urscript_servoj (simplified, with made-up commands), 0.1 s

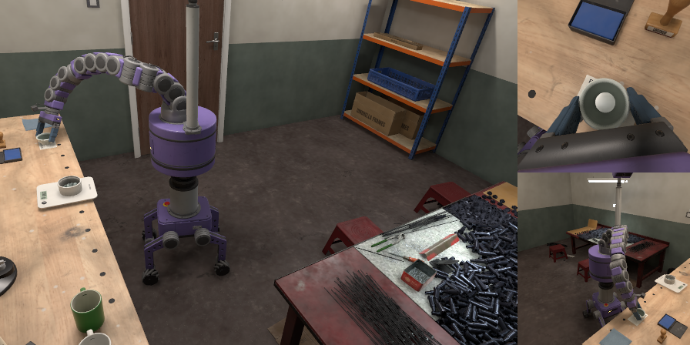R joints -16 24 29 11 16 19 80, 683 -118 285, 32 38 -87, 77 -64 0, 80. Torso joints 90. Base. Camera 156 1745 1241, -27 -80 -53, -96 26 10
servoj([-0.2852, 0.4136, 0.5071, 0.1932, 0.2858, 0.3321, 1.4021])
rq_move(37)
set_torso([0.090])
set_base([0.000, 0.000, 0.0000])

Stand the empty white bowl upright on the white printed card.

servoj([-0.2851, 0.4136, 0.5069, 0.1929, 0.2859, 0.3325, 1.4029])
rq_move(0)
set_base([0.000, 0.000, -0.0002])
